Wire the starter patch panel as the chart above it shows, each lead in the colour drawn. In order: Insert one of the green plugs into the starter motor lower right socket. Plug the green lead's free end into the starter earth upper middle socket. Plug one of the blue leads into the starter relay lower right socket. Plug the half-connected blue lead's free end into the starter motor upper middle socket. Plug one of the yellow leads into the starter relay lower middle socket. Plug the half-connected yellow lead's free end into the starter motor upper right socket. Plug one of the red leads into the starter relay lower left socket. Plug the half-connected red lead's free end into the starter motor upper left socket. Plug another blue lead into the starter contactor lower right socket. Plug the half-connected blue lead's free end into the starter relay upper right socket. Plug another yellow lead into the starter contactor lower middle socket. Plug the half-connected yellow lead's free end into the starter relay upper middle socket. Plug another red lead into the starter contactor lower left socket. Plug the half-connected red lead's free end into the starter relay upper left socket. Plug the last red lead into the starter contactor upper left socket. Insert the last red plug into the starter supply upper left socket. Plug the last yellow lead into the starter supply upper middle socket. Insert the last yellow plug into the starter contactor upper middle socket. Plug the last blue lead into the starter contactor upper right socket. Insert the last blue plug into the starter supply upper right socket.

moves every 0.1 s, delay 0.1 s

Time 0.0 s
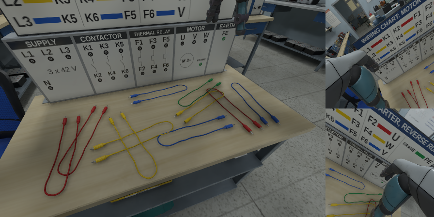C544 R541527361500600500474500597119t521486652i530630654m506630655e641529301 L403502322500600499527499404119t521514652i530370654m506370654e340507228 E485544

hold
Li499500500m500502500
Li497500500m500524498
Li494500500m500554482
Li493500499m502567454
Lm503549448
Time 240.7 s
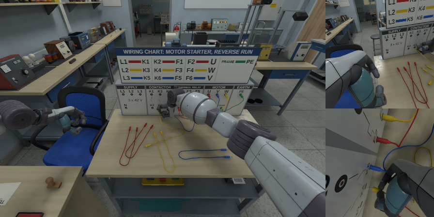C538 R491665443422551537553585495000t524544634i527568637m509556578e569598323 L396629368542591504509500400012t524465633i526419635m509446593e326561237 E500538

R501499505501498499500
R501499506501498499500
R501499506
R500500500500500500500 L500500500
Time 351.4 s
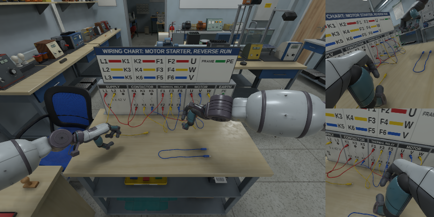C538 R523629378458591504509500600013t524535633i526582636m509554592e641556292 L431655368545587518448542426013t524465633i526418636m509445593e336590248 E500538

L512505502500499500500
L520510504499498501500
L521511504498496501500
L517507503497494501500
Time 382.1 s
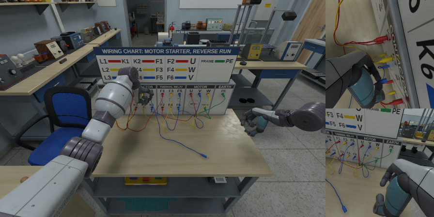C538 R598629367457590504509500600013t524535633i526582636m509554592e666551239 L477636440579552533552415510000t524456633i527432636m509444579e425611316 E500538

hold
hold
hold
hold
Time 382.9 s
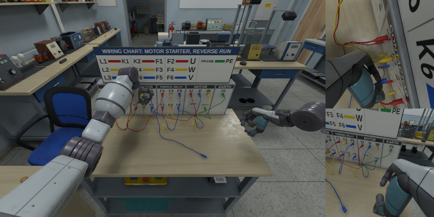C538 R598629367457590504509500600013t524535633i526582636m509554592e666551239 L477636440579552533552415510000t524456633i527432636m509444579e425611316 E500538

Lt503481490i504519488
L500500502t503480489i505520487
L500501504501501500500t503479489
L500501505501502500500i505521487
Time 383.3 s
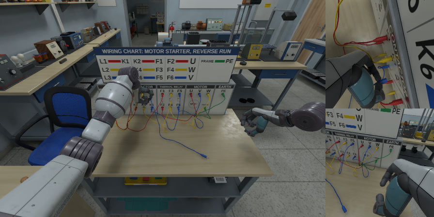C538 R598629367457590504509500600013t524535633i526582636m509554592e666551239 L477636441579552533552415509000t524456633i527431636m509444579e425611316 E500538

L500501505501502501500
L501499506501502501500
L501500505501502500500
L501500505501502500500
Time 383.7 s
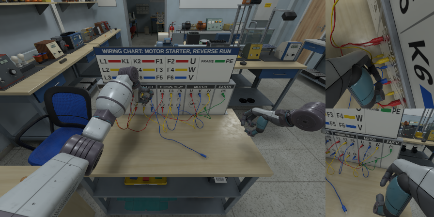C538 R598629367458590504509500600013t524535633i526582636m509554592e666551239 L477636443579552532552415507000t524456633i527432637m509444579e426609317 E500538

L501501506501502501500
L501500506
L502500506
L502499506
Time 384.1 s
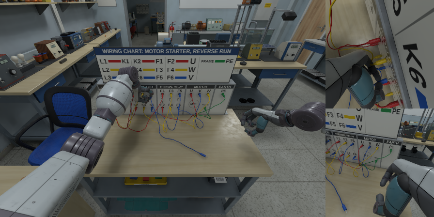C538 R598629367458590504509500600013t524535633i526582636m509554592e667551239 L476637445580552532553415506000t523456633i527432637m509444579e427608318 E500538

L500500500500500500500
L501500498500501500500
hold
L502499501
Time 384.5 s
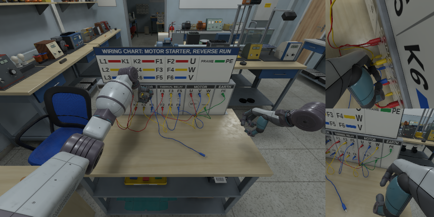C538 R598629367457590504509500600013t524535633i526582636m509554592e666551239 L476637444580551532552415506000t524456633i527432637m509444579e426609318 E500538

hold
hold
L502499501
L503499499
L503498498
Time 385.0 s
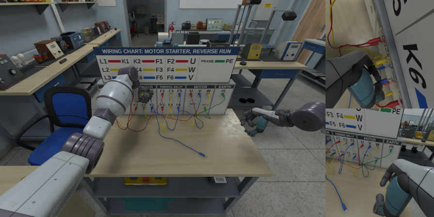C538 R598629367458590504509500600013t524535633i526582636m509554592e666551239 L476637444580551532552415506000t524456633i527432637m509444579e426609318 E500538

L503498499
L503498502
L503499504499501501500
L503499505
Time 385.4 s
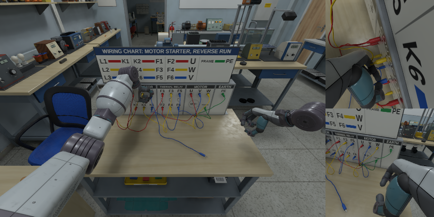C538 R598629367458590504509500600013t524535633i526582636m509554592e667551239 L477636444580551531552415506000t524456633i527432637m509444579e427608318 E500538

L503499506
L503499506
L503498505
hold
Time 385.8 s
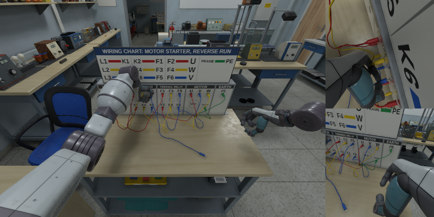C538 R598629367458590504509500600013t524535633i526582636m509554592e667551239 L477636446580552532552415507000t524456633i527431637m509444579e428607320 E500538

L501501501500500500500
hold
hold
hold
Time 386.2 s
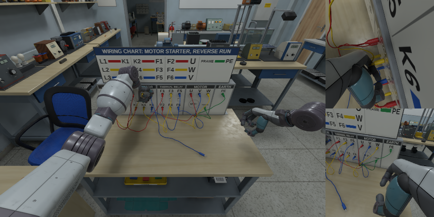C538 R598629367457590504509500600013t524535633i526582636m509554592e666551239 L476637446580551533552415507000t523456633i527432637m509444579e427607319 E500538

hold
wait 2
L500499501501499501500t504477487i505523484
L499498502503495501500
L499498503505491501500
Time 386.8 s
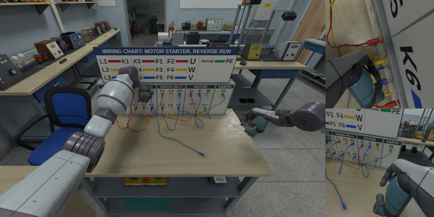C538 R598629367457590504509500600013t524535633i526582636m509554592e666551239 L476636446578551536552415507000t523456634i527432637m509444579e427609318 E500538

L499499504507490501500
L500499504506491501500
L499499506504494501500
L499498507
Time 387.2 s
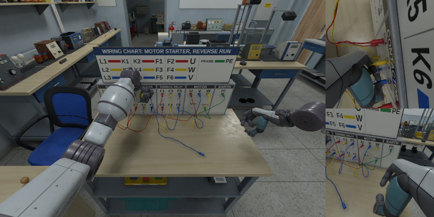C538 R597629367457590504509500600013t524535633i526582636m509554592e666551239 L476636448573548549552415507000t522456634i527431637m509444579e427614315 E500538

L499498508
L499498509
L499498510
L499498510
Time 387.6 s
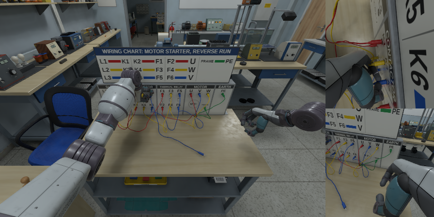C538 R597629367457590504509500600013t524535633i526582636m509554592e666551240 L476636449572548550552415507000t521456633i527431637m509444579e427613316 E500538

L499498511
L499498513
L500503503500500500500
L500503501
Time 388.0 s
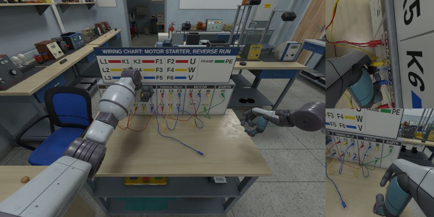C538 R598629368457590504509500600013t524535633i526582636m509554592e666551240 L476636450572548550552415507000t519456633i527431638m509444579e428613316 E500538

hold
hold
hold
hold
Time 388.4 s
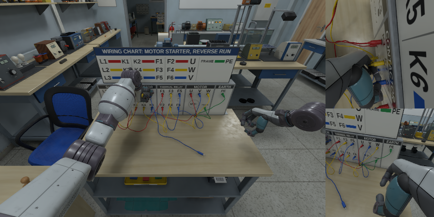C538 R598629367457590504509500600013t524535633i526582636m509554592e666551240 L476637450572548550552415507000t520456633i527431637m509444579e428614315 E500538

hold
L500501502
L500501501
L500501500
L500501499
hold
